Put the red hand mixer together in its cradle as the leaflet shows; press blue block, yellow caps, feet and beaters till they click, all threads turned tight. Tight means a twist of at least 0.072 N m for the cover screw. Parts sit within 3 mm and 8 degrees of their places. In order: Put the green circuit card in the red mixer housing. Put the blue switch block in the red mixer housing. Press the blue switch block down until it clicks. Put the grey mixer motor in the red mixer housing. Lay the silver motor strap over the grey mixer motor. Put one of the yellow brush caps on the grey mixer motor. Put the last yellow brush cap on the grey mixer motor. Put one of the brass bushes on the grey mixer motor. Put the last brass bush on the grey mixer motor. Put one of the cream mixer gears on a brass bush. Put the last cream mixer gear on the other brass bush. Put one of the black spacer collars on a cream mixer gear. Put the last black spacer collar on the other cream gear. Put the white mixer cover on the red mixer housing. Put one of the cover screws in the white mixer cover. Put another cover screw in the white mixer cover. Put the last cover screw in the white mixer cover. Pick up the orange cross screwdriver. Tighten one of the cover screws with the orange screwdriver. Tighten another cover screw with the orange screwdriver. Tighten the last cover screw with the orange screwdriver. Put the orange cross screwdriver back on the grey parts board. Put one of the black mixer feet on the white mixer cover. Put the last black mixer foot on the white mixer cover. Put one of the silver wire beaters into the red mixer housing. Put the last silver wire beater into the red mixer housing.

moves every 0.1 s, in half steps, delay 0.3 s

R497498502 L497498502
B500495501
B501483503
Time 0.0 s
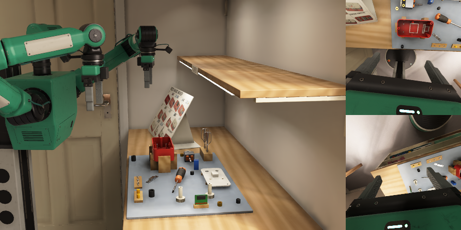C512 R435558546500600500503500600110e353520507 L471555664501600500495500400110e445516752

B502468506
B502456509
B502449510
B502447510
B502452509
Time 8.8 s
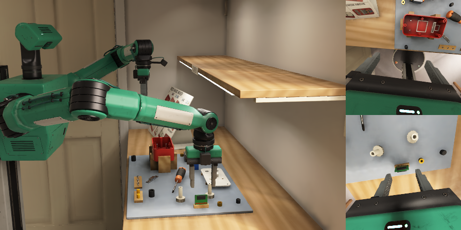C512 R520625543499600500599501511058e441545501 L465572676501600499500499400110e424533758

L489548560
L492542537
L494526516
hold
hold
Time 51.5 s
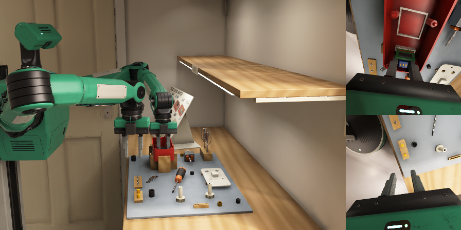C512 R463602555500600500600500497036e410533479 L488621632501599486599500510026e454549725

L517458524503502500500
L534470544506504501500
L549480561507504500537
L558492571510506500500
L563502578510506500500e495504511
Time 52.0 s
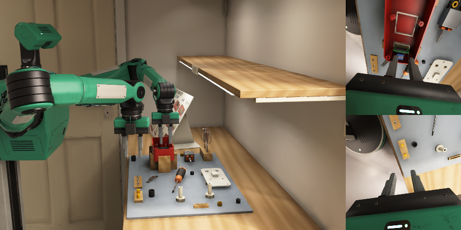C512 R463602555500600500600500497036e410533479 L492611637501599488600500509026e452544727

L560518577510506500500e499510508
L557530573509506499500e502518506
L547542560509504499500
L534552544507504500500
L517552524
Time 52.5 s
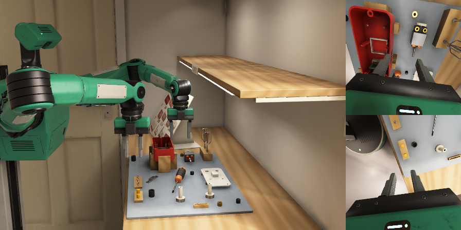C512 R463601555500600500600500497036e410533479 L508613657500600497600500503063e451546731

L507548513
L499528506
hold
hold
hold
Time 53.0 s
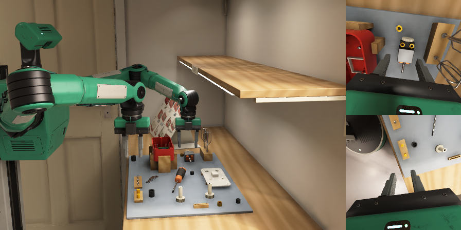C512 R463602555500600500600500497036e410533479 L514626663499600500600501502063e452553731

hold
hold
L502516503500494500500
L503534505500490500500
L501542504
L500538503
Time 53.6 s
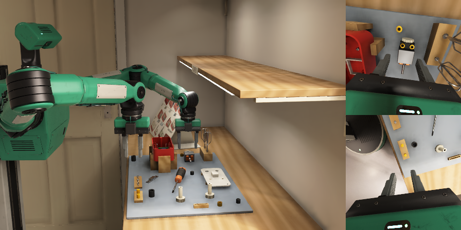C512 R463601555500600500600500497036e410533479 L514627663500600500600500503063e452553731

L500522503
hold
hold
L496498501500500500460
L497500500500500500460
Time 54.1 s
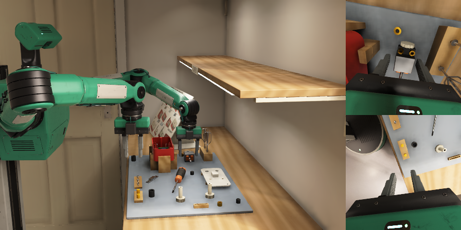C512 R463602555500600500600500497036e410533479 L515635664500600500600500506063e453557730

L498500501499500498460
L498500501500500500490
L498500501500500500490
L498500501500500500490
hold
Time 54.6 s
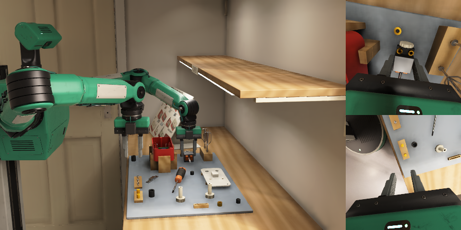C512 R463601555500600500600500497036e410533479 L514635664500600500600500506044e453557730

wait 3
L498490501
L498476501
L498444501
L497418500e493458500
L497410500
L490422497500498500500
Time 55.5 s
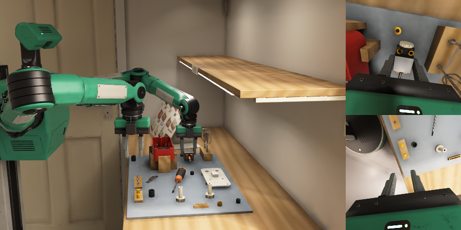C512 R463602555500600500600500497036e410533479 L514630664500600500600500506044e452555731

L466438487500494500500
L441450476500486500500
L424448473500470500500
L418444475500454500500
L428450482500442500500e481458508
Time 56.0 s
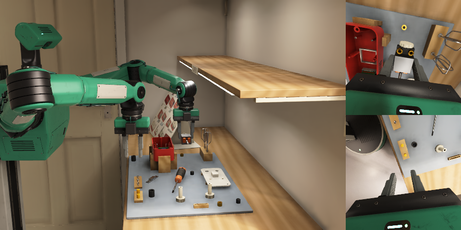C512 R463602555500600500600500497036e410533479 L506610660500600500599500514044e449545733

L441460490500436500500
L453468496500432500500
L461472501500432500500
L468476503500432500500
L472478505501432502500e487474502
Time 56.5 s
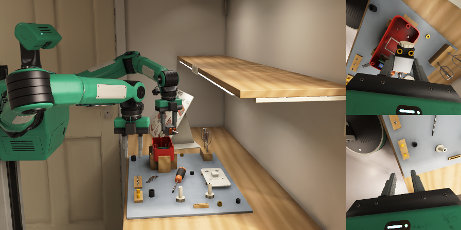C512 R463602555500600500600500497036e410533479 L491600656501600500580499560044e443534736

L476480505500432500500e488474501
L479482505500434500500e488478504
L481486508500434500500e488480501
L483488507500434500500e488480501
L487488507500432500500e490480500
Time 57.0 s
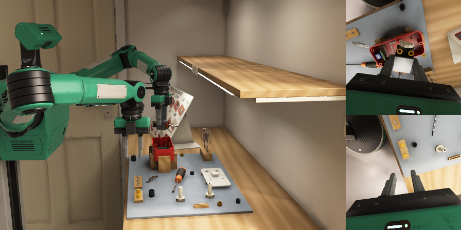C512 R463601555500600500600500497036e410533479 L484596657500600500529500596044e439528738

L487488507500432500500e489480498
L487490507500434500500
L492492506502434499500
L495492506502434499500
L496494505500434500500
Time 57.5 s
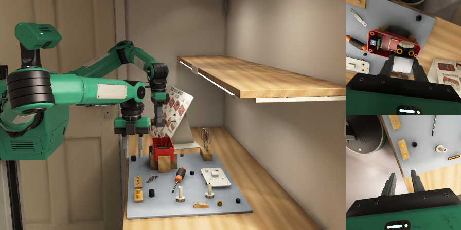C512 R463602555500600500600500497036e410533479 L481594659500600500467500594044e436522739

L497496502500432500500
L498498501500434500500e497480485
L500498497500434500500
L504500495500434500500
L509504489502434499500
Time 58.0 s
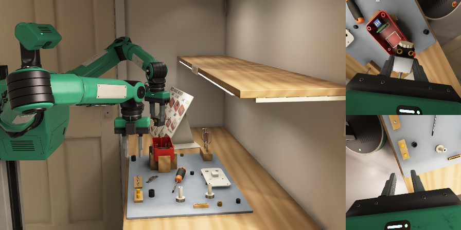C512 R463602555500600500600500497036e410533479 L480593659500600500418500557044e433517737

L512508482500434500500
L516514467500446500500
L521518458500460500500
L514528465500478500500
L506538484500492500500
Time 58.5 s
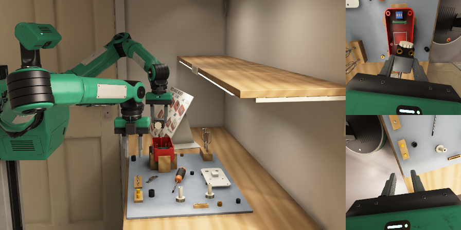C512 R463602555500600500600500497036e410533479 L484596655500600500400500501044e436513730

L500546497e518516484
L497546502
L497528502
hold
hold
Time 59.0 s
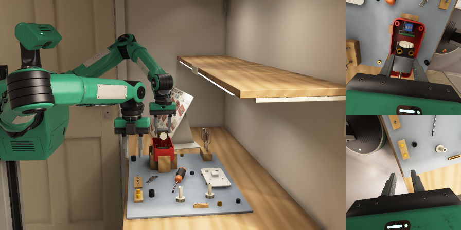C512 R463602555500600500600500497036e410533479 L486607650500600500400500491044e441516723

hold
hold
L497516500
L496538501
L496548501
L498542501
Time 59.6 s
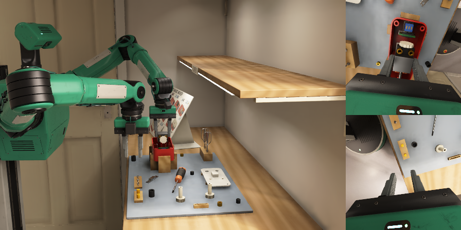C512 R463601555500600500600500497036e410533479 L486610650500600500400500491044e442517723

L497524502
hold
hold
hold
L498498501
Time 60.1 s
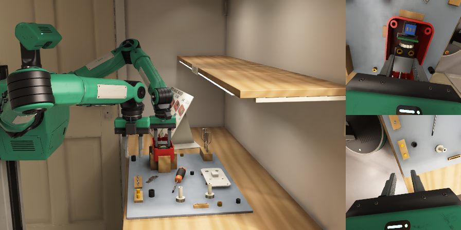C512 R463602555500600500600500497036e410533479 L486619649500600500400500491044e445521721

L498500501
L498502504
L498502504
L498500501
L497500500
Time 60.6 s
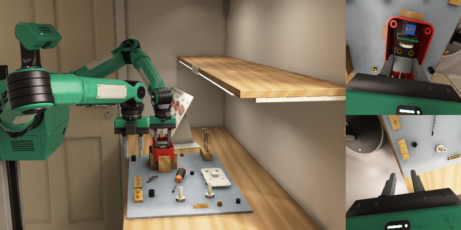C512 R463602555500600500600500497036e410533479 L486620650500600500400500491044e445522721

L497502500
L498502501
L498504501
L497504502
L497504502
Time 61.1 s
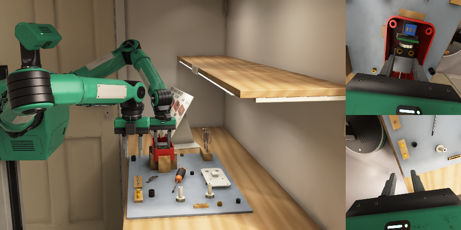C512 R463602555500600500600500497036e410533479 L486621649500600500400500491044e446522721

hold
hold
hold
L498500501500500500510
L498500501500500500506
hold
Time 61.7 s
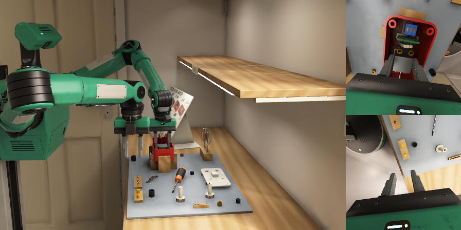C512 R463602555500600500600500497036e410533479 L486622650500600500400500491044e446523721

hold
L497492502
L497478502
L498464501
L498458501
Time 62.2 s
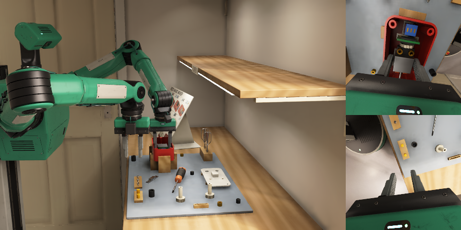C512 R463602555500600500600500497036e410533479 L486622649500600500400500491050e446523721

L497460495500502500500
L496462483500508500500
L490468463500514500480
L484476440500522500500
L481488422500530500500
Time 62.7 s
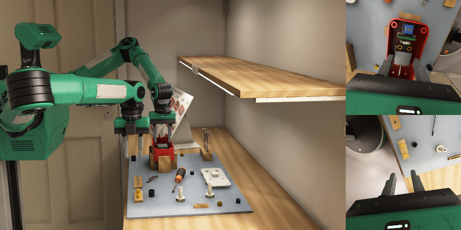C512 R463602555500600500600500497036e410533479 L486612648500600500400500494050e444519721

L479500412500534500500
L478512407500534500500
L478522410499534498500
L479536419497530500500
L481550428497528500500
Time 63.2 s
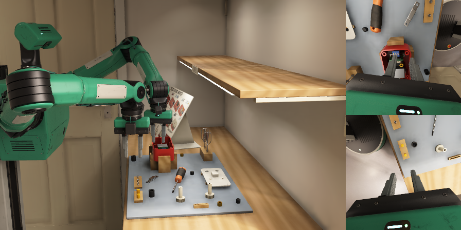C512 R463602555500600500600500497036e410533479 L481611624500600501403500523030e449519706

L484562440500524500500e524538434
L489570457500518500500
L491568474499510498500
L495560489
L496540498
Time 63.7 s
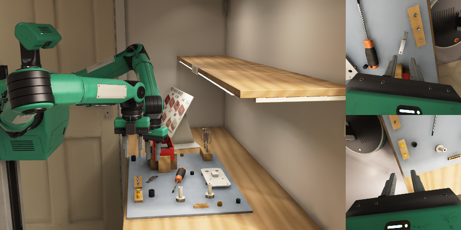C512 R463602555500600500600500497036e410533479 L477625608500600501410499543030e456529688

L497516500
hold
L498498504500502500500
L498498504
hold
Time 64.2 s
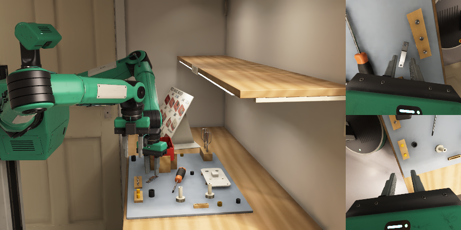C512 R463602555500600500600500497036e410533479 L477635606500600500411500545030e458534685

L498504501
L499514498498506501500
L499522498498508501500
L498522501
L497516502
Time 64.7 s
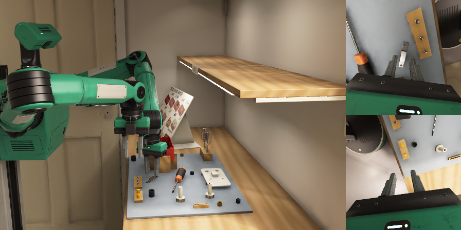C512 R463602555500600500600500497036e410533479 L477636606500600500412500547030e458535685

hold
hold
hold
L498498501500500500470
hold
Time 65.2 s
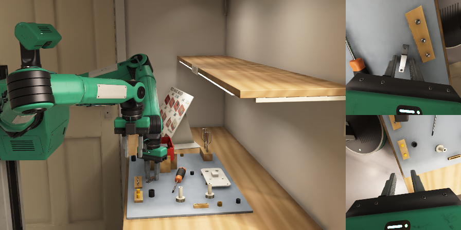C512 R463602555500600500600500497036e410533479 L477640606500600500413500549030e459537684

hold
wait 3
L498470501
L500438503
L499416506
L498410511500504500500
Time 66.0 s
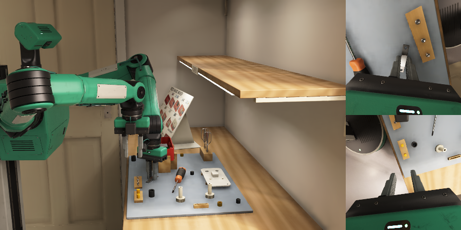C512 R463602555500600500600500497036e410533479 L477638606500600500413500549013e458536684

L504416527500514500500
L507428544500526500500
L510442566500538500500
L513450584500548500500
L514462596500554500500
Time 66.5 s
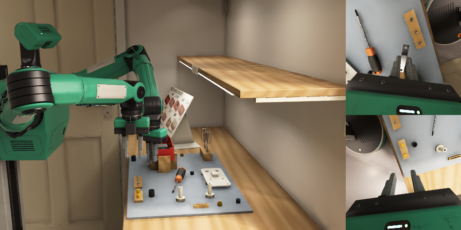C512 R463602555500600500600500497036e410533479 L478616611500600500418500557013e454526694

L516474602500556500500
L517488603500558500500
L515498600500558500500e478520582
L515508593500552500500
L511518578500544500500
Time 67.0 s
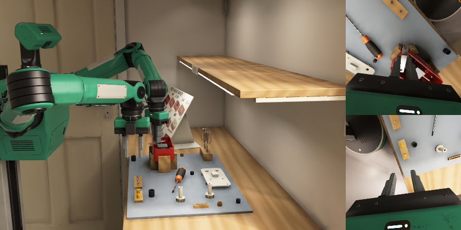C512 R463602555500600500600500497036e410533479 L482608633500600499451501587013e449527719

L508528553500532500500
L504532529500518500500
L499520513
L498504504502502499500
hold
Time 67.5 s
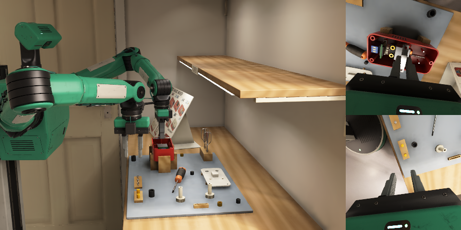C512 R463601555500600500600500497036e410533479 L485613653500600499489501599013e445533734

hold
L498500501
L500504503
L500506503500502500500
L498504501
